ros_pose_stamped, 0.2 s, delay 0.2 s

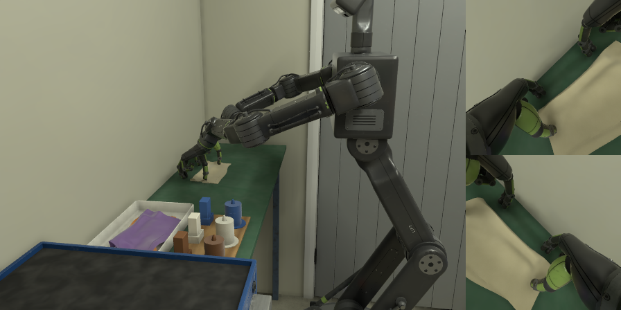R 583 -259 17, -1 0 -100, 99 17 -1, 66, tips 15 6 124, 24 87 125, 6 88 125, -10 40 66, -21 39 59. L 595 -77 17, -1 -1 -100, -98 20 0, 69, tips 15 -4 124, 24 -89 126, 6 -89 126, -10 -41 66, -22 -39 59. Base. Camera 177 1385 532, 17 -94 -28, -98 -17 -2
right_pose: {position: {x: 0.5828, y: -0.2589, z: 0.0165}, orientation: {x: -0.645, y: -0.764, z: 0.005, w: 0.003}}
right_gripper: {position: 0.0662}
right_thumb: {thumb_x: 0.0146, thumb_y: 0.0062, thumb_z: 0.1245}
right_index: {index_x: 0.0238, index_y: 0.0872, index_z: 0.1251}
right_middle: {middle_x: 0.0062, middle_y: 0.0875, middle_z: 0.1253}
right_ring: {ring_x: -0.0101, ring_y: 0.0404, ring_z: 0.0660}
right_little: {little_x: -0.0210, little_y: 0.0391, little_z: 0.0591}
left_pose: {position: {x: 0.5954, y: -0.0768, z: 0.0165}, orientation: {x: 0.631, y: -0.776, z: 0.000, w: 0.004}}
left_gripper: {position: 0.0694}
left_thumb: {thumb_x: 0.0147, thumb_y: -0.0044, thumb_z: 0.1243}
left_index: {index_x: 0.0238, index_y: -0.0889, index_z: 0.1257}
left_middle: {middle_x: 0.0062, middle_y: -0.0889, middle_z: 0.1258}
left_ring: {ring_x: -0.0098, ring_y: -0.0405, ring_z: 0.0660}
left_little: {little_x: -0.0215, little_y: -0.0394, little_z: 0.0593}
base: {forward: 0.0000, left: 0.0000, turn_left: 0.000}

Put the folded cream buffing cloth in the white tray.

right_pose: {position: {x: 0.5835, y: -0.2588, z: 0.0133}, orientation: {x: -0.645, y: -0.765, z: 0.004, w: 0.003}}
right_gripper: {position: 0.0664}
right_thumb: {thumb_x: 0.0153, thumb_y: 0.0055, thumb_z: 0.1238}
right_index: {index_x: 0.0233, index_y: 0.0877, index_z: 0.1249}
right_middle: {middle_x: 0.0063, middle_y: 0.0874, middle_z: 0.1252}
right_ring: {ring_x: -0.0101, ring_y: 0.0403, ring_z: 0.0658}
right_little: {little_x: -0.0214, little_y: 0.0392, little_z: 0.0586}
left_pose: {position: {x: 0.5953, y: -0.0770, z: 0.0138}, orientation: {x: 0.631, y: -0.776, z: 0.000, w: 0.004}}
left_gripper: {position: 0.0685}
left_thumb: {thumb_x: 0.0150, thumb_y: -0.0049, thumb_z: 0.1243}
left_index: {index_x: 0.0242, index_y: -0.0892, index_z: 0.1257}
left_middle: {middle_x: 0.0058, middle_y: -0.0892, middle_z: 0.1258}
left_ring: {ring_x: -0.0099, ring_y: -0.0403, ring_z: 0.0654}
left_little: {little_x: -0.0213, little_y: -0.0394, little_z: 0.0593}
base: {forward: 0.0000, left: 0.0001, turn_left: 0.000}
